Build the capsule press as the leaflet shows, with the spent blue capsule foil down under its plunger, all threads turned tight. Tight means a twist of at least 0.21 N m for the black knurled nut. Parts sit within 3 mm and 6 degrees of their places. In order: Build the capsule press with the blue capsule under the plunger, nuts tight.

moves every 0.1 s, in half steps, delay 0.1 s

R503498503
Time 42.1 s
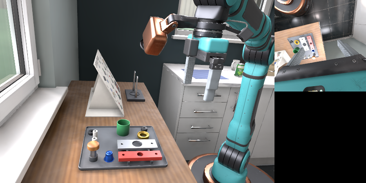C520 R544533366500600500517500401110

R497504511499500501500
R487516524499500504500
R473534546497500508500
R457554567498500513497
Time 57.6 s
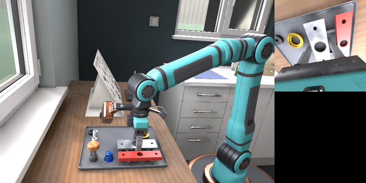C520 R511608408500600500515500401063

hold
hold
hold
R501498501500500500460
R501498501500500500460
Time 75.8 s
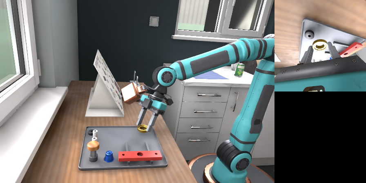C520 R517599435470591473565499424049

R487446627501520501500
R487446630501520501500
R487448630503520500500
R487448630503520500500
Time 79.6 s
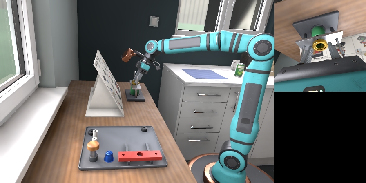C520 R506588542460591493515499401049

hold
hold
hold
R501498499501500501512
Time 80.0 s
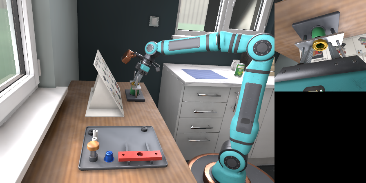C520 R506589542460591493515499401049

hold
hold
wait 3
R507478499
R513454499
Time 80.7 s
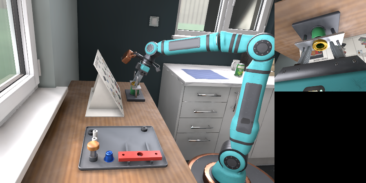C520 R506589543460591494515500401061

R520418500
R525392497
R528374492
R527368482
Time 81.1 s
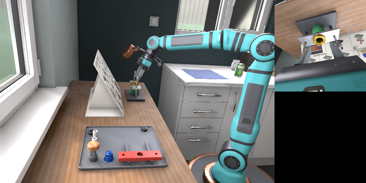C520 R509576542459591494515500401061

R524372462
R519386439
R509428410
R497472385
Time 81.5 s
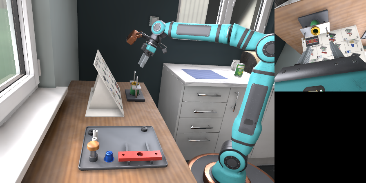C520 R512556536459591494515500401061

R489510371499500501500
R484530367499500501497
R483536365
R483540365500500503500
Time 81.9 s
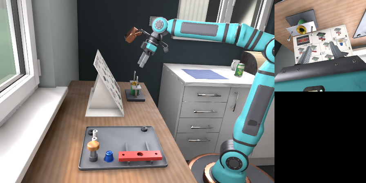C520 R510557515459591494514500401058

R482542367
R482542367
R482542367497500503500
R482542367497498503497
